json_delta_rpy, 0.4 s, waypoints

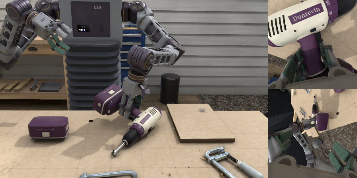R 540 -37 1143, 20 81 -54, -69 -28 -67, 112. L 631 211 895, -14 -16 -98, 76 -65 0, 46. Camera 1510 198 1324, -93 3 -36, 3 100 2

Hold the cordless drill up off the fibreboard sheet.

{"right": {"position": {"x": 13.2, "y": 49.9, "z": -7.8}, "rotation": {"roll": -8.6, "pitch": -15.1, "yaw": 7.5}}, "left": {"position": {"x": -3.1, "y": -29.9, "z": 88.3}, "rotation": {"roll": -10.0, "pitch": -1.3, "yaw": -2.9}, "grip": 0.33}}
